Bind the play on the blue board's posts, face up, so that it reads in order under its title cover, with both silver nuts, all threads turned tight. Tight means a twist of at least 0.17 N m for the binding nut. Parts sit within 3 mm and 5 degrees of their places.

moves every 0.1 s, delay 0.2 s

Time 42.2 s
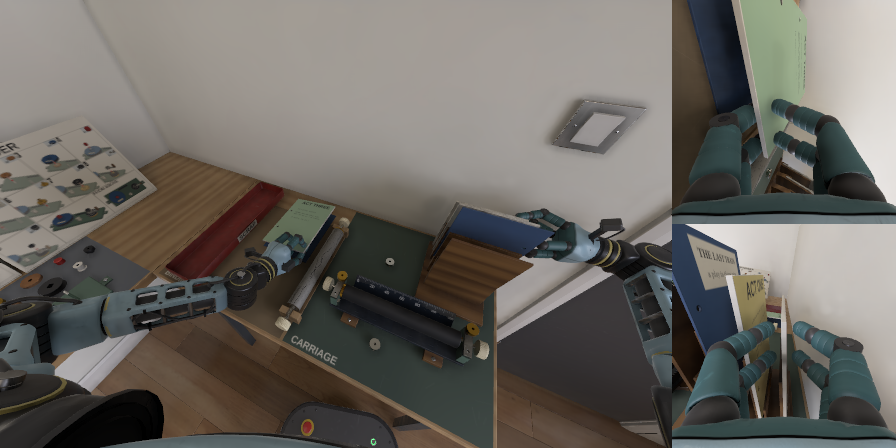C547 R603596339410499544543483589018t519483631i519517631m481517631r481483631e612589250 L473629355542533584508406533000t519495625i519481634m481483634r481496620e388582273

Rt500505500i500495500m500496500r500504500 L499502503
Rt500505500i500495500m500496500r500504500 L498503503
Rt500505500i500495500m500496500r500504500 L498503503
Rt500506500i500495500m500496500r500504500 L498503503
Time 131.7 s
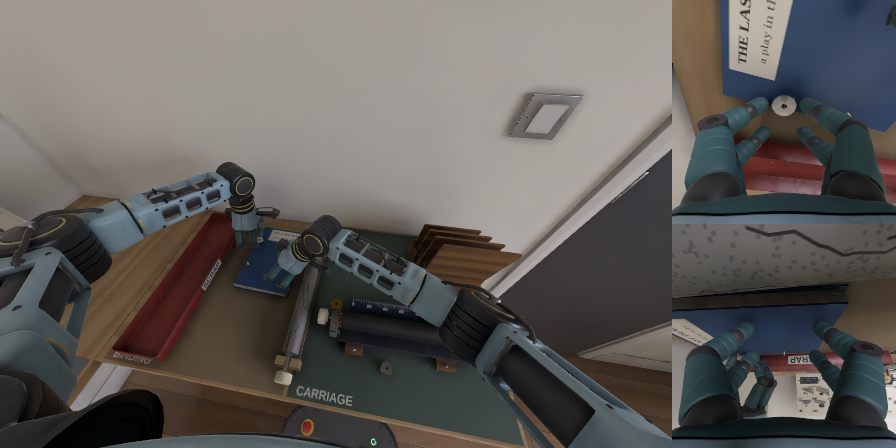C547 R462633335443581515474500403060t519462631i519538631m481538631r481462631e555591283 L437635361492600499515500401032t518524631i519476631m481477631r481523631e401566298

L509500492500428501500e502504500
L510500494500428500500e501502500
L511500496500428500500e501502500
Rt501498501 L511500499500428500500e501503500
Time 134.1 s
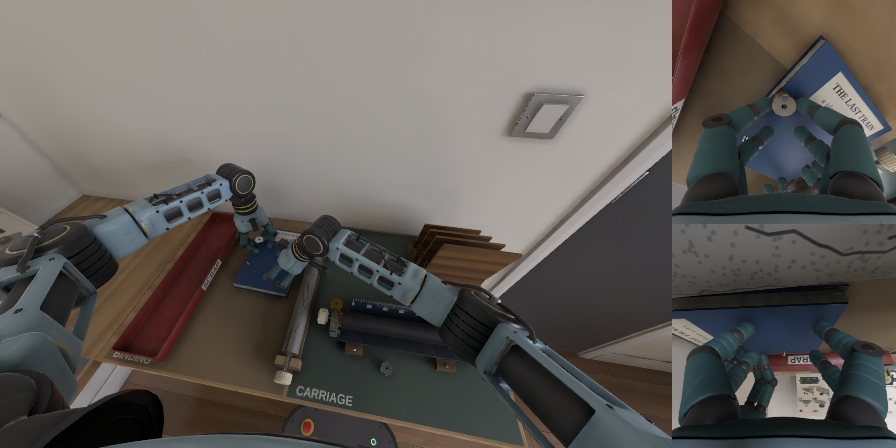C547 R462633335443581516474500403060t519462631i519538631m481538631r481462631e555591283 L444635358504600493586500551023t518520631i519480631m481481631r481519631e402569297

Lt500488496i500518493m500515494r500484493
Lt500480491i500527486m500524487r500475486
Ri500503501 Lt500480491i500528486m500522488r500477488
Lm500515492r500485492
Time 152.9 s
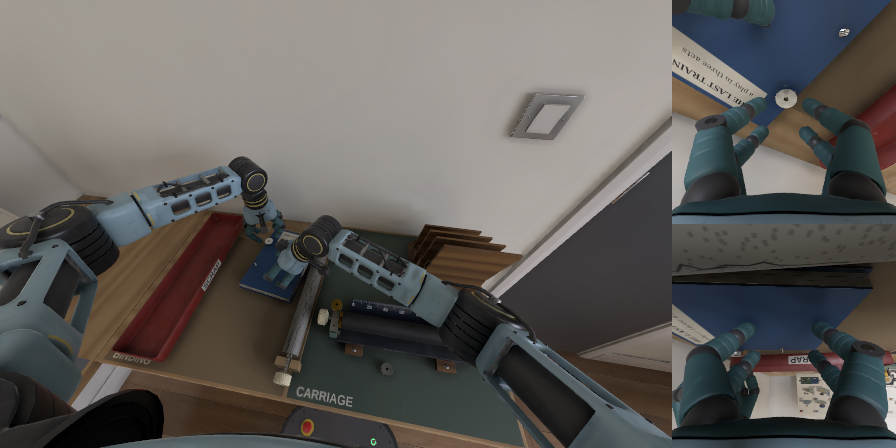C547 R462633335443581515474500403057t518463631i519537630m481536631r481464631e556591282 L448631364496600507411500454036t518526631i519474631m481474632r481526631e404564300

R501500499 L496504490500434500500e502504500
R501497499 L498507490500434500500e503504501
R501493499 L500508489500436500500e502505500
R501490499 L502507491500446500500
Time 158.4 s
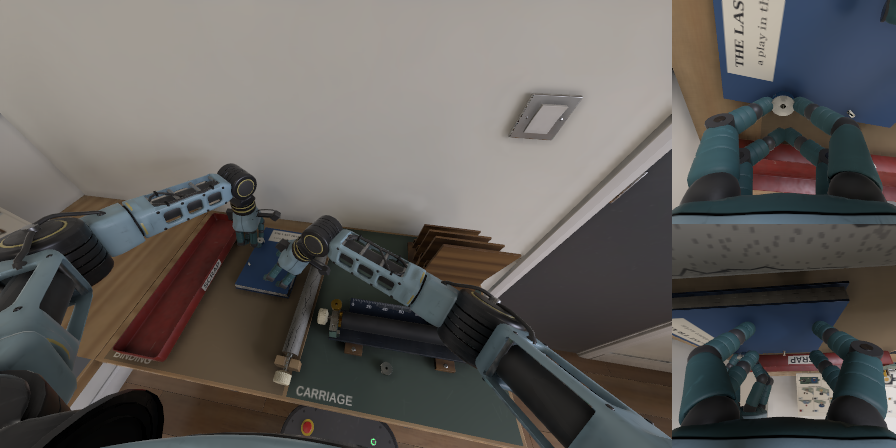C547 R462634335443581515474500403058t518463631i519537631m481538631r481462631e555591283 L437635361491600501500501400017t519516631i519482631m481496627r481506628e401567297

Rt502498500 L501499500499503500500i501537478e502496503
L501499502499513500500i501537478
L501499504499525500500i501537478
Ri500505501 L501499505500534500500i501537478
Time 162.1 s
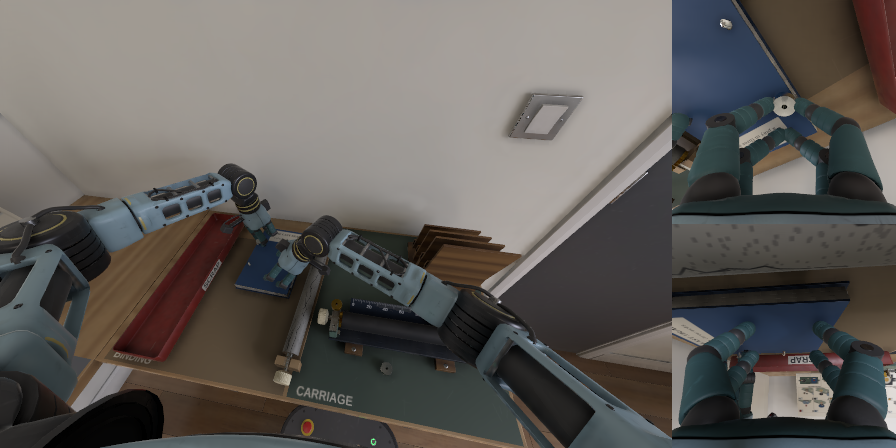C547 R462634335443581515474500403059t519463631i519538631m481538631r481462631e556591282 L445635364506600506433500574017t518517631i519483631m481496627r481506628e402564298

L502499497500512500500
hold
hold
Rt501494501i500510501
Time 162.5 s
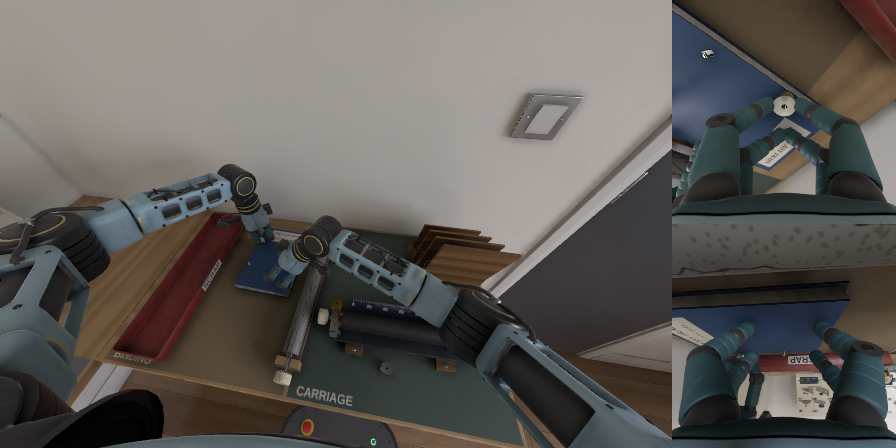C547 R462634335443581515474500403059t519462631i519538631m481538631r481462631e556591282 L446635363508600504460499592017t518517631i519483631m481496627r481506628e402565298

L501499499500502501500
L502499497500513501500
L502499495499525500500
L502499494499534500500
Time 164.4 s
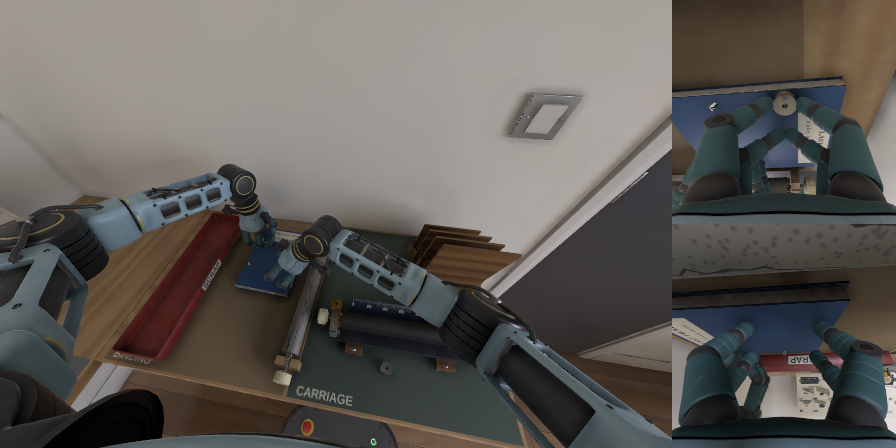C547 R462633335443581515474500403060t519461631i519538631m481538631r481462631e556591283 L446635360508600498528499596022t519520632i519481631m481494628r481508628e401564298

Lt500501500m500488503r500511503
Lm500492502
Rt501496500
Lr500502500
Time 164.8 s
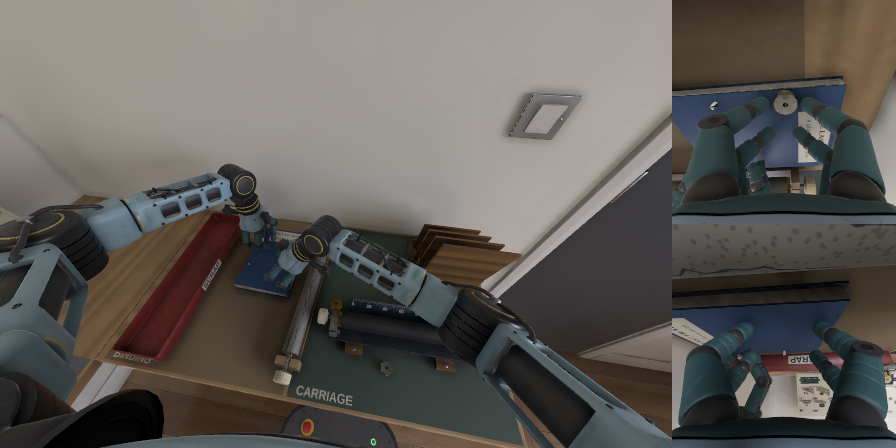C547 R462633335443581515474500403060t518461631i519538631m481538631r481462631e555591283 L446635360508600498528500596033t519525632i519476631m481481630r481519631e401564298

hold
Lm500499500r500501500
hold
L500500500500499500500
L501500502500489500500
L501500504500475500500
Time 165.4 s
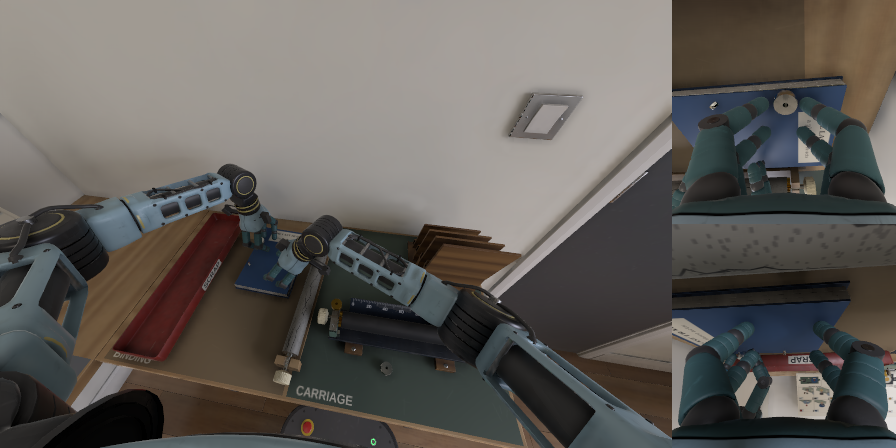C547 R462633335443581515474500403060t518461631i519538631m481538631r481462631e555591283 L446635360508600498527500596031t519524632i519476631m481477631r481523631e401564298

Rt502496501 L501500507500457500500
L499500509500442500500e501499501
L498501510500434500500
L496500510500430500500
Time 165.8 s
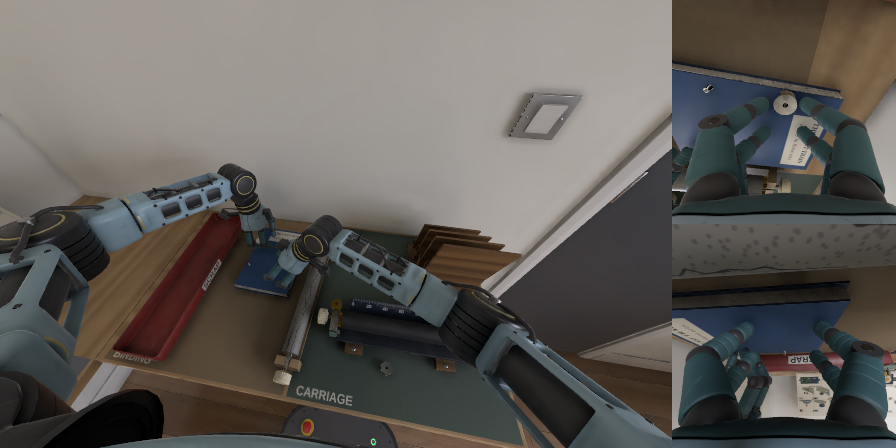C547 R462633335443581515474500403060t519462631i519538631m481538631r481462631e555591283 L446635362508600501494500600031t519524632i519476631m481477631r481523631e401564298

L494500508501430500500
Rt501497500 L492500507501429500500
L490500505501430500500e499499499
L490500503500430500500e501499501
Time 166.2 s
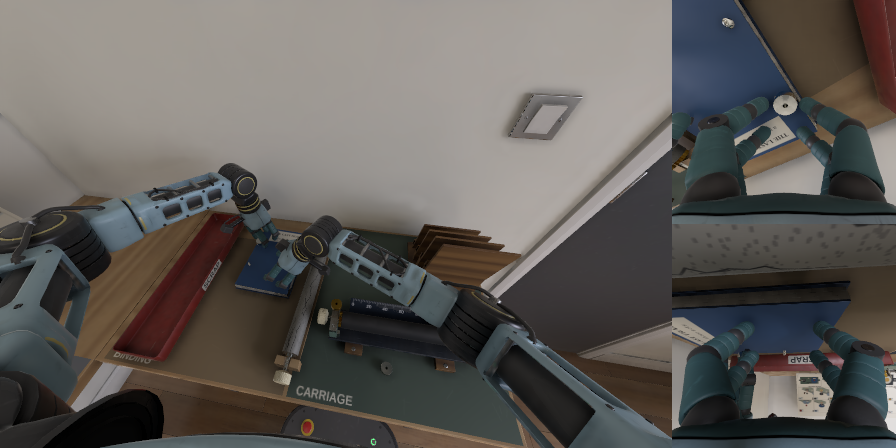C547 R462634335443581516474500403060t519462631i519538631m481538631r481462631e555591283 L445635365505600507422499562031t519524632i519476631m481477631r481523631e402565298

L490500500500430500500e501499501
L490500498500429500500e500501499
L491500496501429500500e500502499
L491500494501429500500e501502501
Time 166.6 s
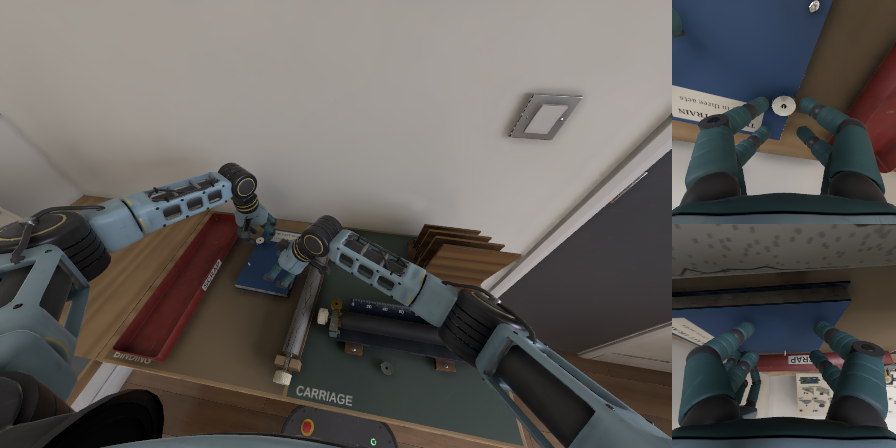C547 R462634335443581515474500403060t519462631i519538631m481538631r481462631e555591283 L441635366498600508402499482031t519524632i519476631m481477631r481523631e402565298

L493501493501430499500e500502500
L494501491500430499500
L497500490500430499500
L499500489500431500500
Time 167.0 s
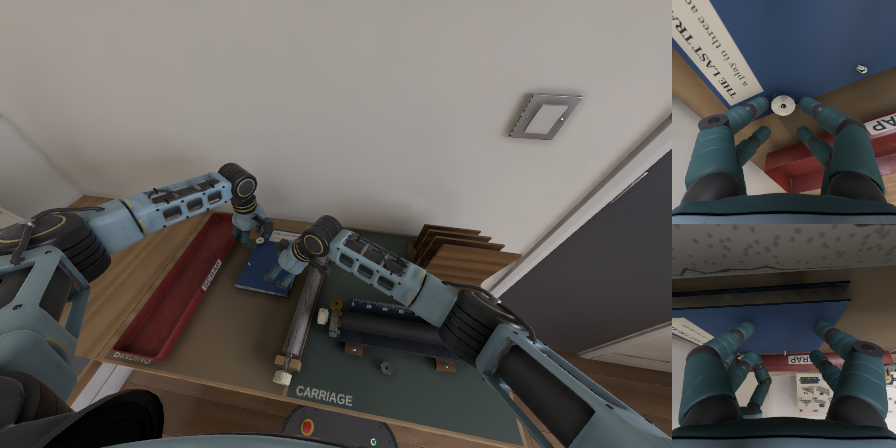C547 R462633335443581515474500403060t519462631i519538631m481538631r481462631e555591283 L438635364492600505449500414031t519524632i519476631m481477631r481523631e401565298

L501500491500441500500
L502501493500455500500
L501500497500473500500
hold
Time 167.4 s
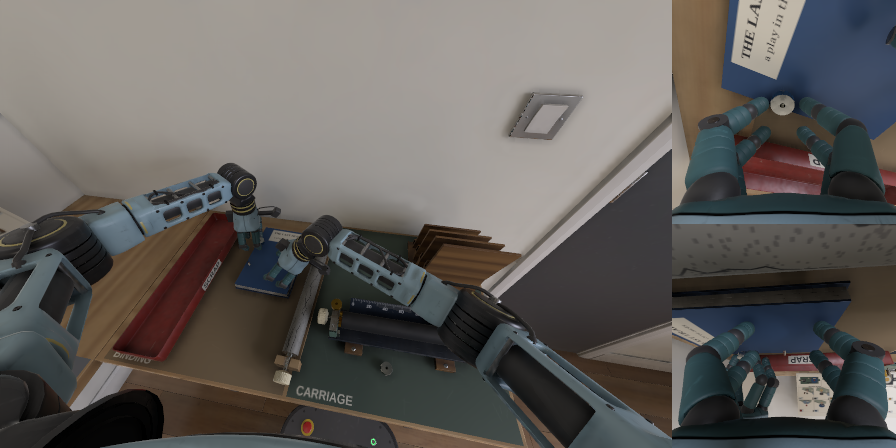C547 R462633335443581515474500403060t519462631i519538631m481538631r481462631e555591283 L437635360492600498524501403031t519524632i519476631m481477631r481523631e401566298

Ri500510501
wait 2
Lt500487500i500512500m500512500r500488500
hold
Lt500496499i500504499m500504499r500496499
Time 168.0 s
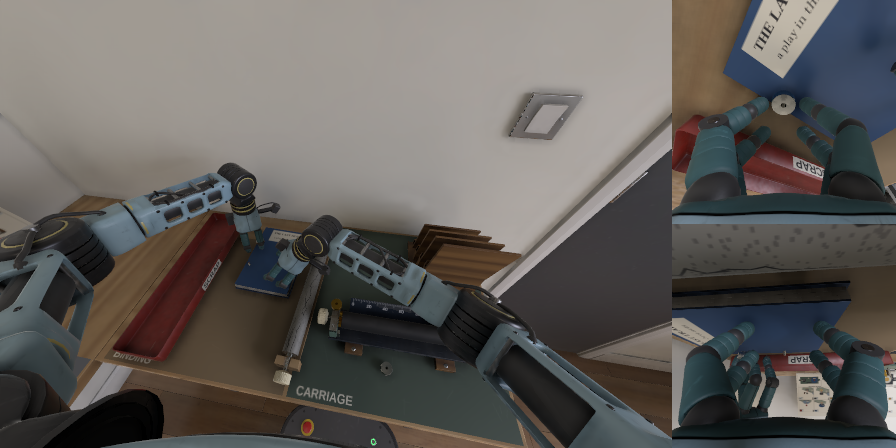C547 R462633335443581515474500403060t519462631i519538631m481538631r481462631e555591283 L438635359492600497540501408031t519524632i519476631m481477631r481523631e401567298

Rt501497501 Lt500493496i500513495m500509496r500491496
Ri500510500 Lt500484492i500526487m500519490r500481489
Lt500477488i500535480m500528483r500471482
Lt500477488i500536479m500524485
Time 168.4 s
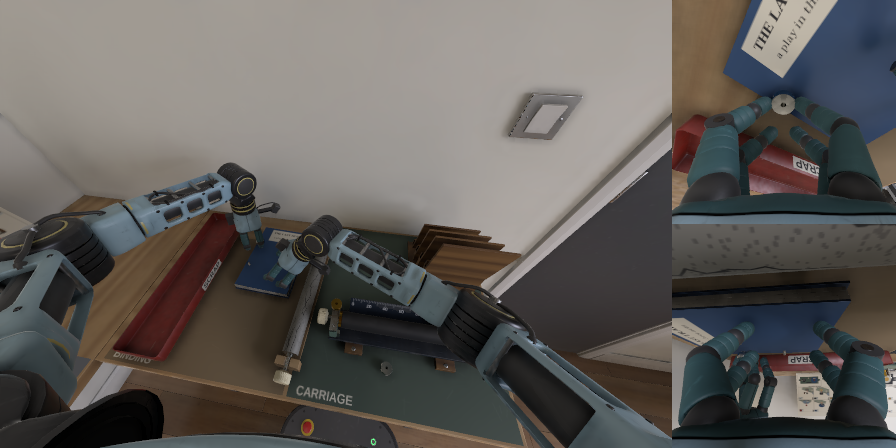C547 R462633335443581515474500403060t519462631i519538631m481538631r481462631e555591283 L438635360492600497540501408021t519518632i519481632m481486630r481514630e401567298

Ri500509500 Lt500475488i500538478m500523486r500477486
Lm500522486
Lt500478490i500535481m500519489r500480489
Lt500484493i500527487m500512494r500488494
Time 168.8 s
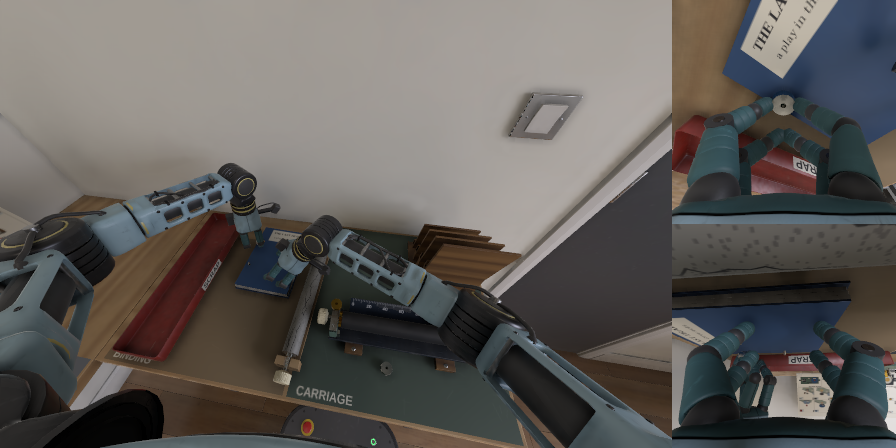C547 R462633335443581516474500403060t519462631i519538631m481538631r481462631e555591283 L438635359492600497540501408018t519516630i519482631m481495626r481505626e402567298

Rt501497500 Lt500489496i500520492m500505498r500495498
L500499501500506500500
Ri500509501 L500499502500518500500t500488496e500496501
L499500504500529500500
L500500505500535500500
L500499505500536500500
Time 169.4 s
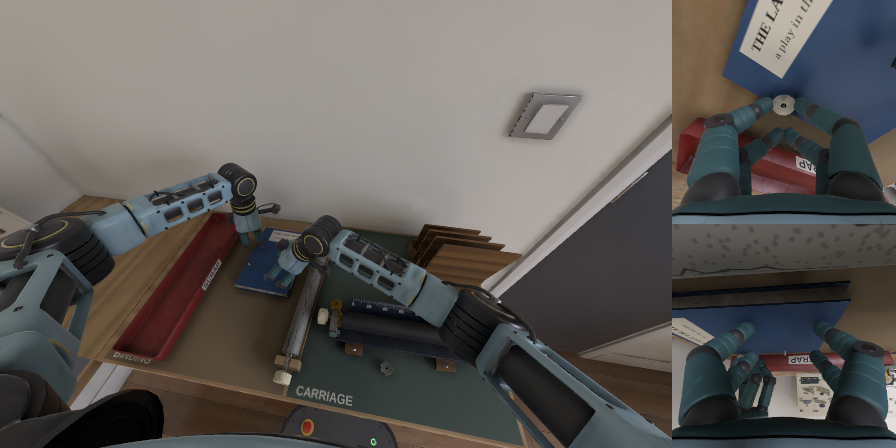C547 R462633335443581516474500403060t519462631i519538631m481538631r481462631e555591283 L437635360492600498533501406019t519517631i519482631m481494627r481506627e402567298

L501499505500537500500
L501500505499537500500t500487495i500522491m500508496r500492496
L502500505499537500500t500488496i500520492m500506497r500494497
Ri500508501 L502500504500530500500t500487495i500522491m500508496r500492496
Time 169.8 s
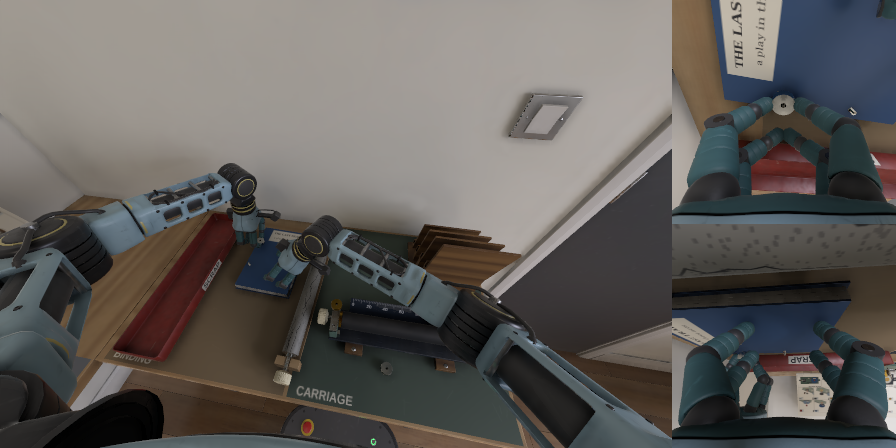C547 R462634335443581515474500403060t519462631i519538631m481538631r481462631e555591282 L437635362491600502491501400019t519517631i519482631m481494627r481506627e401566298

L502499502500518500500t500484494i500526488m500511494r500489494
Lt500482493i500529486m500515492r500485492
Lt500487496i500521492m500507497r500493497
Lt500486494i500524489m500509495r500491495
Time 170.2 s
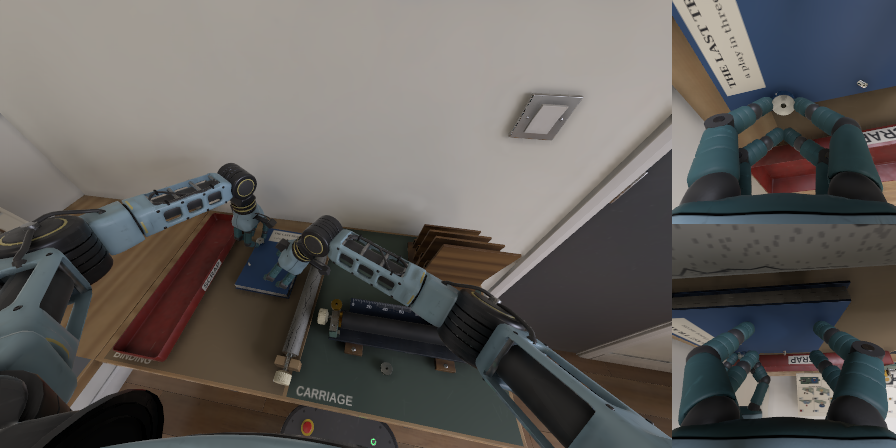C547 R462634335443581515474500403060t519462631i519538631m481538631r481462631e555591282 L438635363492600504455500411019t519517631i519482631m481494627r481505627e401566298

Lt500483493i500528487m500513493r500488493
L501500501500506500500t500480491i500533483m500518489r500482489
Rt501498501 L502500502500518500500t500478490i500536480m500521487r500480487e501496502
L503500503500529500500t500475487i500538476m500523484r500477484
L504499504500535500500t500475488i500538477
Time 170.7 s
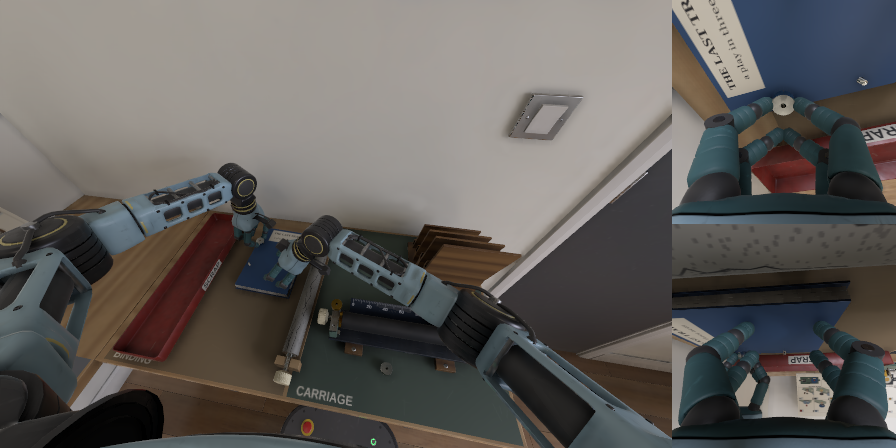C547 R462634335443581515474500403060t519462631i519538631m481538631r481462631e556591282 L438635363492600504453500412018t519516631i519482631m481494627r481505627e402566298

L504499503500530500500
L503499502500518500500
hold
hold
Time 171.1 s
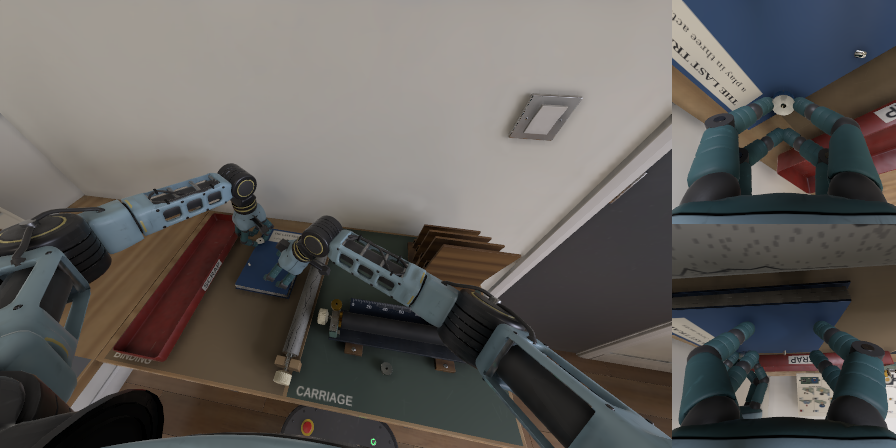C547 R462634335443581516474500403060t519462631i519538631m481538631r481462631e556591282 L439636365494600507425500434018t519516631i519482631m481495627r481505627e401565298

hold
hold
Rt501497500 L501499500500502500500
Ri500507500 L503499501500514500500
L505500502499527500500
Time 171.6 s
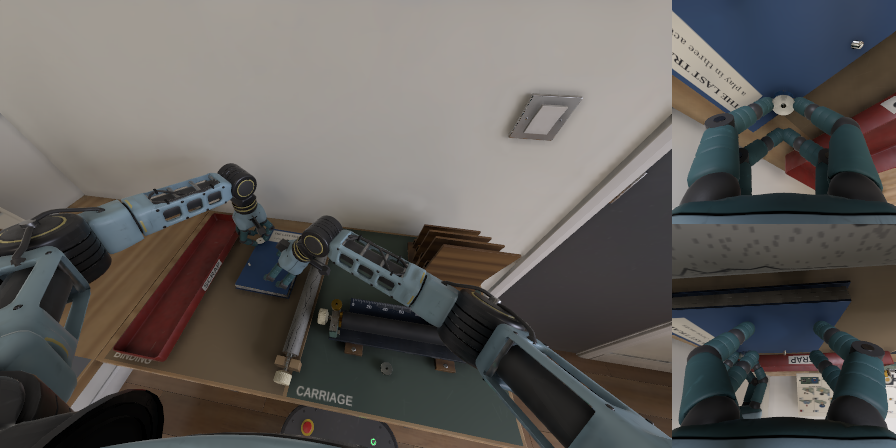C547 R462634335443581516474500403060t519462631i519538631m481538631r481462631e556591282 L439636365495600507421500439018t519516631i519482631m481495627r481505627e401565298

L506500502499536500500
Ri500507501 L506499501500537500500
L505499500500526500500
L503499500500514500500
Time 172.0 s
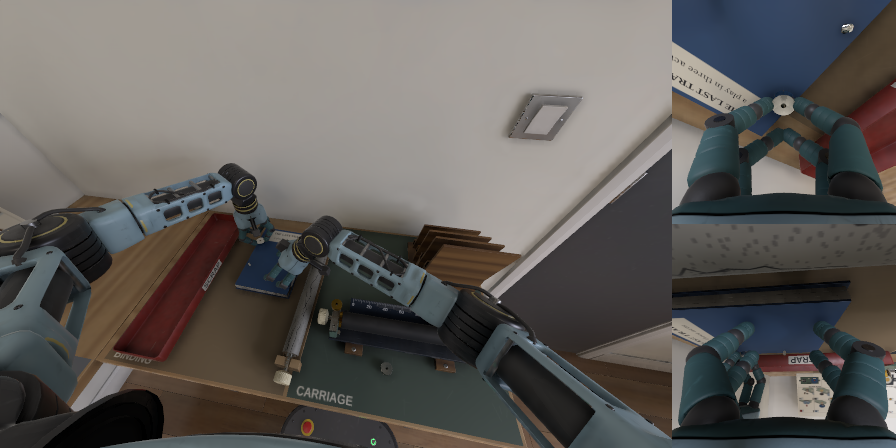C547 R462634335443581516474500403060t519462631i519538631m481538631r481462631e556591282 L440636366496600508408500461017t519516631i519482631m481495627r481505627e402565298

hold
hold
hold
Rt501498501 L503499499500512500500
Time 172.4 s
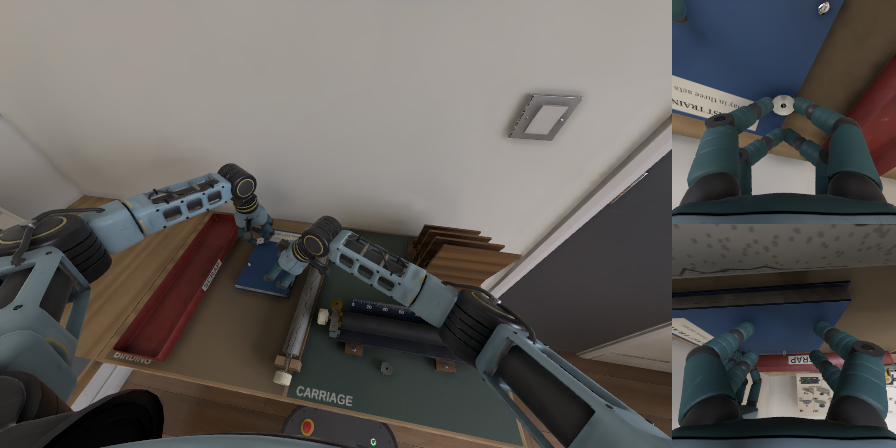C547 R462634335443581515474500403060t519462631i519538631m481538631r481462631e556591282 L441636366498600509401500484017t519516631i519482631m481495627r481505627e401565298

L505499499500524500500
L506499499500533501500e501497502
L506500499499535501500e501496501
Ri500506501 L506500498499536501500
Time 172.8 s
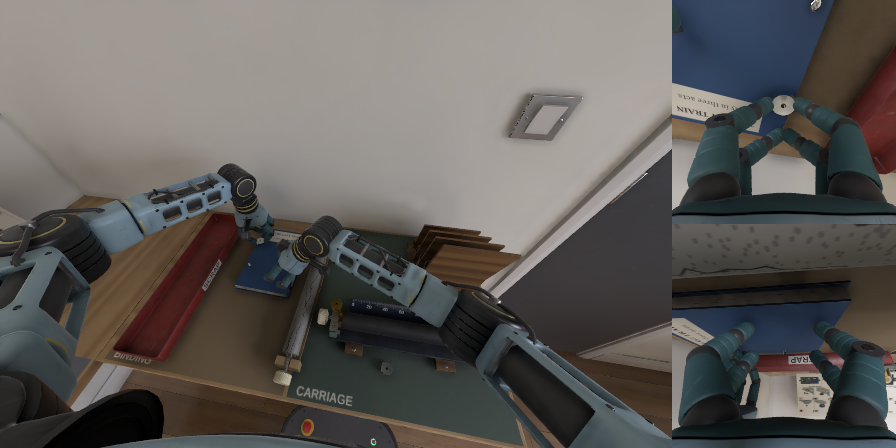C547 R462634335443581515474500403060t519462631i519539631m481538631r481462631e556591282 L442636366500600509400500496017t519516631i519483631m481495627r481505627e401565298

L506500497499537500500
L506499497500537500500
L505499496500534500500
L504499497500524500500
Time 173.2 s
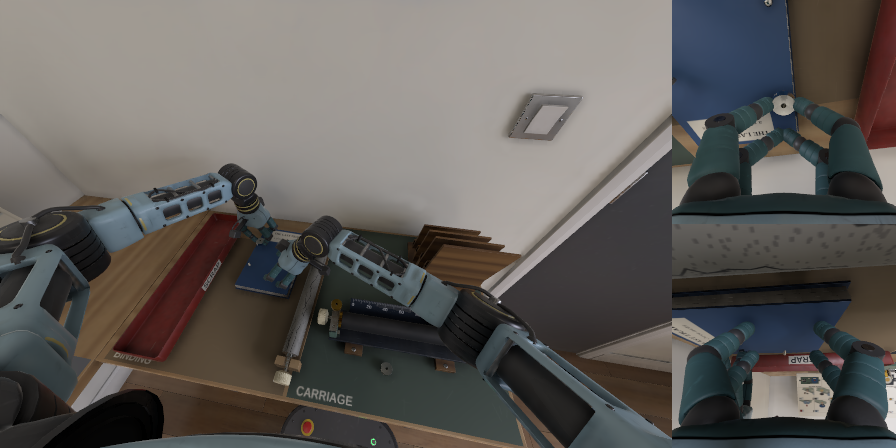C547 R462634335443581516474500403060t519462631i519539631m481538631r481462631e556591282 L444636366502600508408499538017t519516631i519483631m481495627r481505627e402565298

hold
hold
hold
Lt499476488i501538476
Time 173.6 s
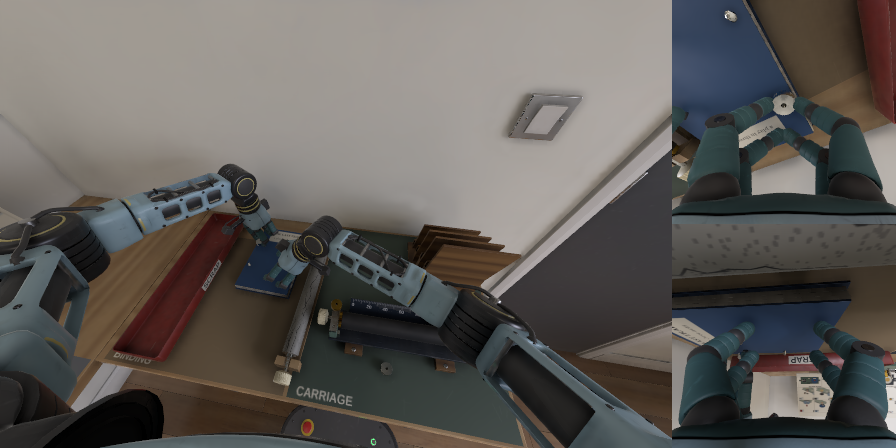C547 R462634335443581516474500403060t519462631i519538631m481538631r481462631e556591282 L445635365505600507424499565017t519516631i519483631m481495627r481505627e401565298

Rt501498500 L501500499499502500500
Ri500505501 L502500497499514500500
L503499496499528500500
L504499494500537501500
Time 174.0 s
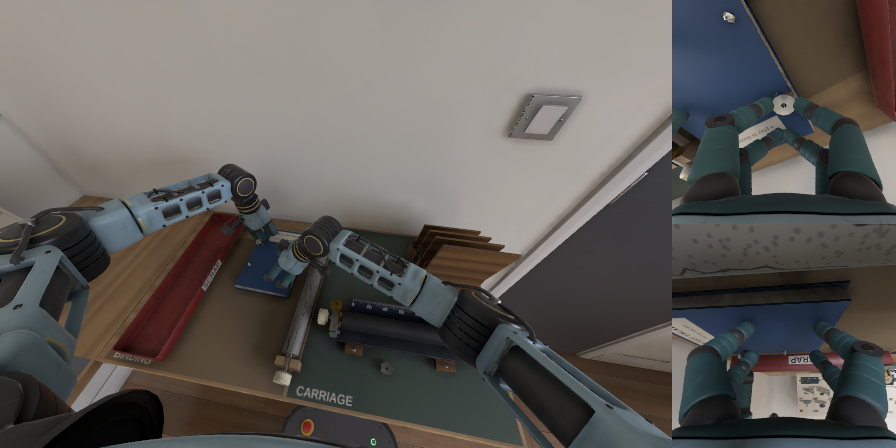C547 R462634335443581516474500403060t519462631i519538631m481538631r481462631e556591282 L445636365505600507425499566017t519516631i519483631m481495627r481505627e401565298

L504499494500541501500
L503499493500542500500e500497501
L502499493499542500500e501496502
L501499493500542500500
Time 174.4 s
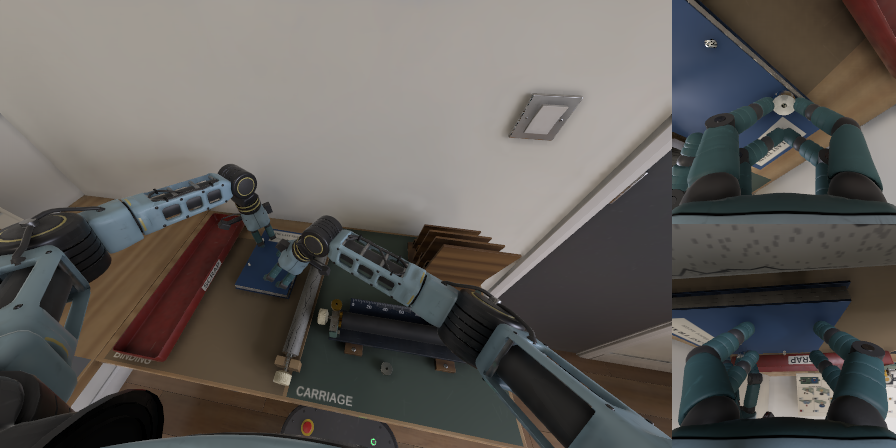C547 R462634335443581515474500403060t519462631i519538631m481538631r481462631e555591282 L446636363507600504455499589017t519517631i519483631m481495627r481505627e402565298

L500499493500542501500
L500500493500542501500t500478490i501535479m500520487r500480487
L499499493499540500500t500484494i501527487m500512494r500488494
L499499495499528500500i501527487
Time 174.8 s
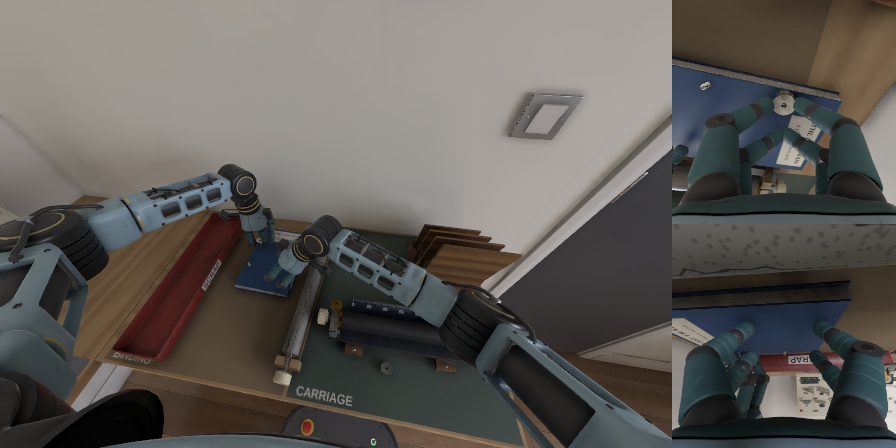C547 R462634335443581515474500403060t519462631i519538631m481538631r481462631e555591282 L446635361508600500505499600017t519517631i519483631m481495627r481505627e401564298

L499499497500515500500t499485494i501525487m500510494r500490494
Lt499483493i501527486m500513493r500488493
Lt499480492i501530484m500516491r500484491
Lt499478490i501533481m500519488r500481488
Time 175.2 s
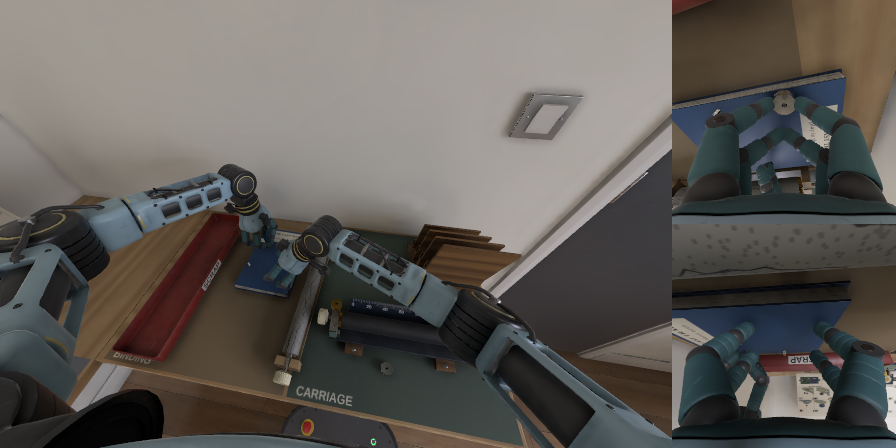C547 R462634335443581515474500403060t519462631i519538631m481538631r481462631e555591282 L446635359507600497540500591018t519517631i519483631m481494627r481505627e401564298

Rt501498501 Lt499482493i501527486m500516491r500484491
Lt500494498i500510496m500505497r500495497
Ri500504501 Lt500501500i500499500m500499500r500501500
Lt500503500i500497500m500497500r500504500
Lt500505500i500495500m500495500r500505500
Lt499506500i500493500m500489502r500512502
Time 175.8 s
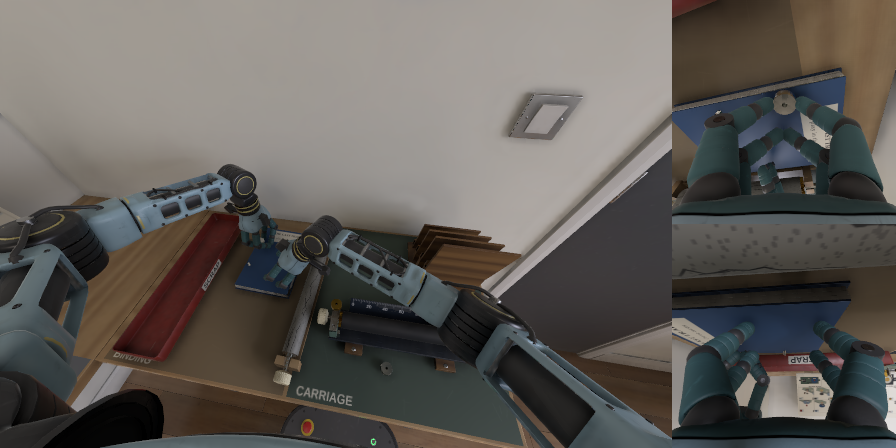C547 R462634335443581515474500403060t519462631i519538631m481538631r481462631e555591283 L446635359507600497541500591021t520519631i519482631m481493627r481506627e401564298

Li500496500m500488503r500513503
Lt499501500m500489503r500511503
Lm500493502r500507502
Lm500495501r500504501
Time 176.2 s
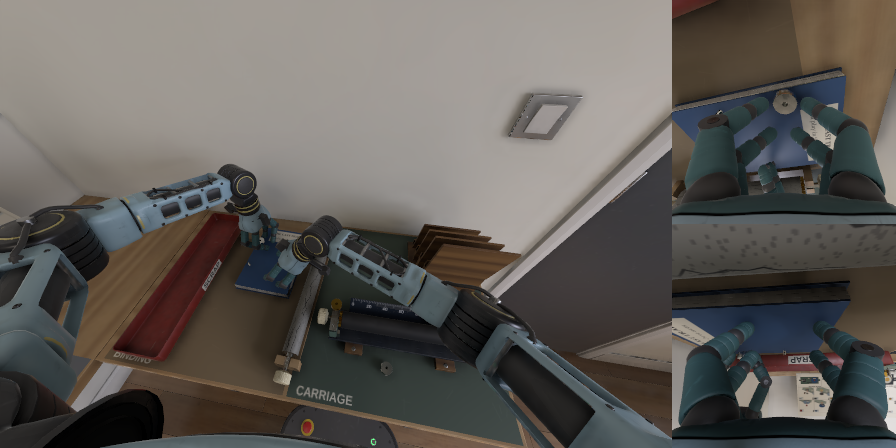C547 R462634335443581516474500403060t519462631i519538631m481538631r481462631e555591283 L446635359507600497541500591033t519525631i519476631m481483629r481517629e401564298

Lr500503501
Rt501499500
L500501501500498500500
L501501502500488500500
L502500504500474500500
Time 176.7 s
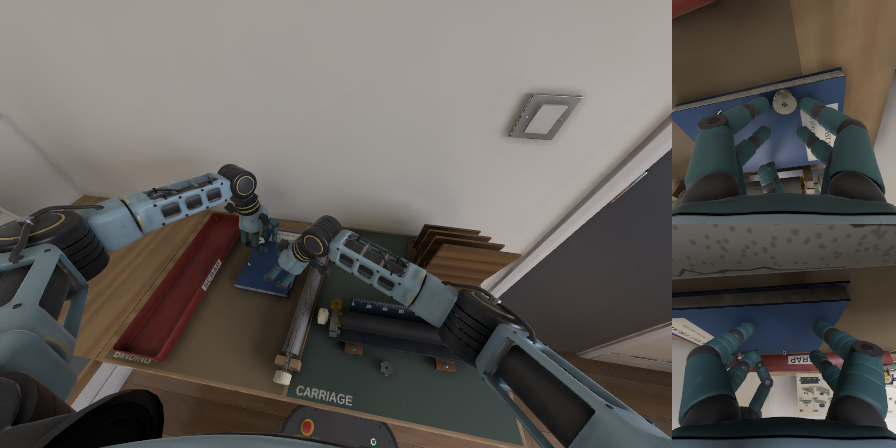C547 R462634335443581515474500403060t519462631i519538631m481538631r481462631e555591283 L446635359507600497541500591032t518524631i519476631m481477631r481523631e401564298

L502500506500456500500e501499501
L500500509500441500500e501499501
L498500510500432500500e501499501
L497500510500429500500
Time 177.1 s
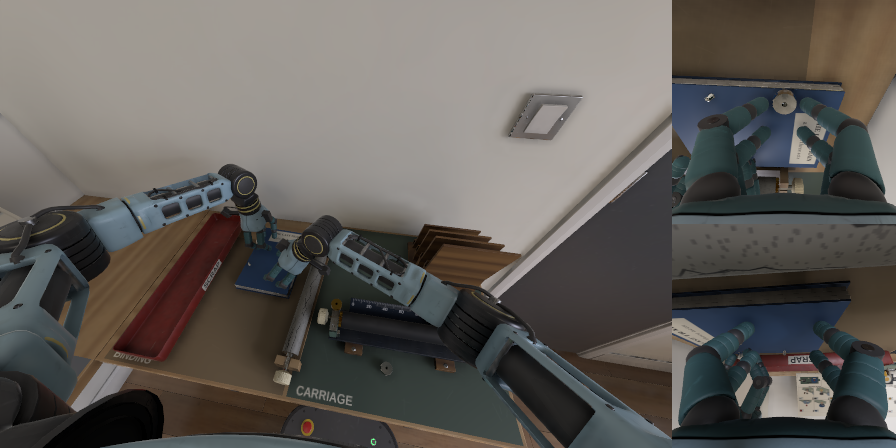C547 R462634335443581515474500403060t519462631i519538631m481538631r481462631e555591283 L447635361508600500507500600032t518524631i519476631m481477631r481523631e401564298

L495500509500428500500
L493500508501428500500
L491500506501428500500e499500499
L490500504501428500500e499499499
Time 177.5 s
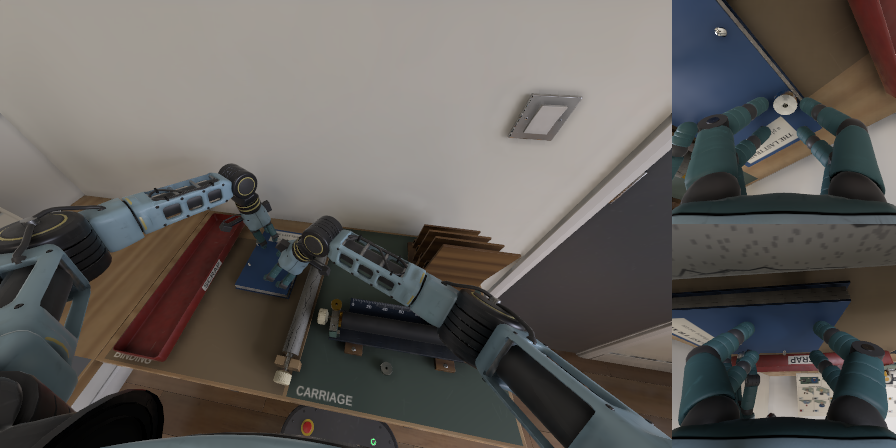C547 R462634335443581515474500403060t519462631i519538631m481538631r481462631e555591283 L445635364505600506429500571032t518524631i519476631m481477631r481523631e402565298

L490500502500428499500e500500500
L489500500500428500500e500501499
L490501497500428500500e500501499
L491500495501428500500e500501500
